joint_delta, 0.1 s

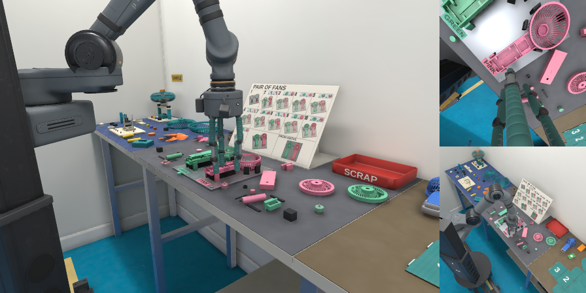R joints 73 -15 34 128 -5 21 -130, 263 -399 66, 0 0 -100, 92 -38 0, 51. Torso joints 777. Base. Camera -408 -688 319, 88 40 -26, 40 -91 -3

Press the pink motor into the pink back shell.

R508511530510512454532483 B500500500
